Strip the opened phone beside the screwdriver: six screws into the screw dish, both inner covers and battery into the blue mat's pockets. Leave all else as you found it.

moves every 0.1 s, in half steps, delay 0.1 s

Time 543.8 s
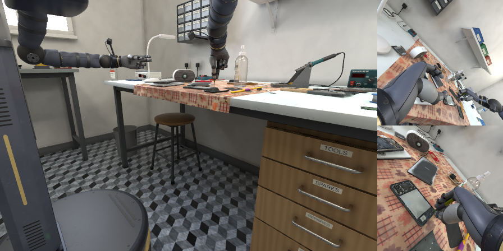C517 R528507473501599515527485595003t515538624i524558626m506555624r490542557l478541551e519442365 L442486520585500447447500415035t515478624i524428625m506428625r490460566l478461559e330483471

Rt502510497i498490496
Rt502509497m500499500
Rt502507498i498492497
Rm500500501
Rt502506498
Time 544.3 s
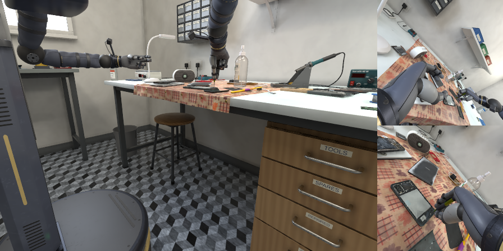C517 R528507473501599515527485595003t515538624i524558626m506555624r490543556l478541551e519442365 L442486520585500447447500415035t515478624i524428625m506428625r490460566l478461559e330483471

Ri498493498m500501500
Rt501505499
Ri499493498r500500501
Ri499492497r500499501l500500501
Ri499494498
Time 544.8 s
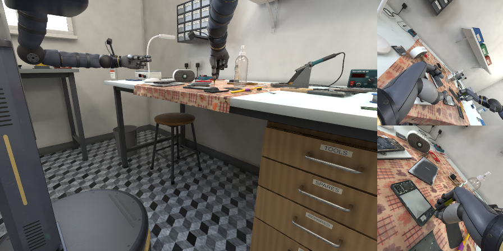C517 R528507473501599515527485595004t515538624i524558626m506555624r490543556l478541551e519442365 L442486520585500447447500415035t515478624i524428625m506428625r490460566l478461559e330483471

Rt501504499m500501501r500499501
Rr500500502l501499501
Rt501503499i499495499r500500502l501499502
Ri499495498
Rr500499502
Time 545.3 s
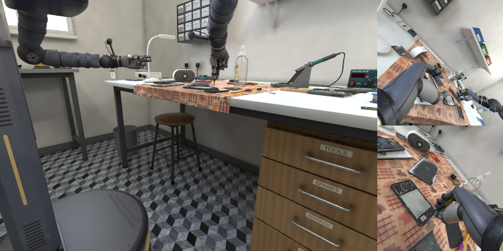C517 R528507473501599515527485595004t515538625i525558626m506556625r490542559l479540553e519442365 L442486520585500447447500415035t515478624i524428625m506428625r490460566l478461559e330483471

Rt501502499i498496498m500501500l500500501
Rt501503499r500499502l500500502
Rt501504499i498495499l500500501
Rt502508498i499493498m500498499r500500499
Rt502511496i499492497m500496498r500501498l500501498
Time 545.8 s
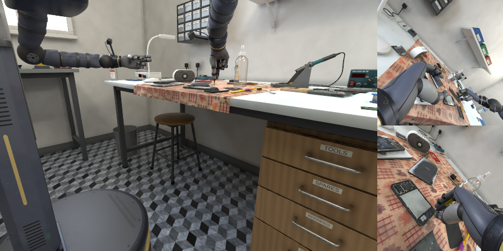C517 R528507473501599515527485595006t515537624i524558626m506557625r490541561l478540555e519442365 L442486520585500447447500415035t515478624i524428625m506428625r490460566l478461559e330483471

Rt502510497r500500497
Rr499501497l500501498
Rl500501498
Rt502510497r500501498
Rr500501498l500500498
R498502499
